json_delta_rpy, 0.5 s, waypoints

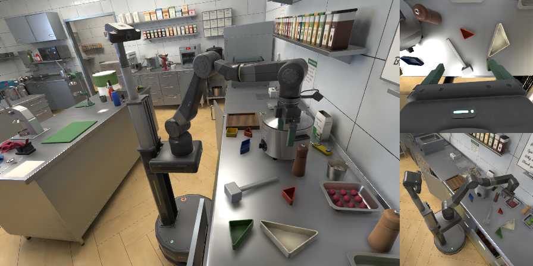R 581 -336 331, -1 0 -100, 6 -100 0, 110. Base. Camera 398 -993 715, -18 86 -48, 98 14 -11

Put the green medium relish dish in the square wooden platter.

{"arm": {"position": {"x": -45.5, "y": -40.1, "z": -54.8}, "rotation": {"roll": 0.2, "pitch": 0.1, "yaw": 1.4}, "grip": 0.64}}
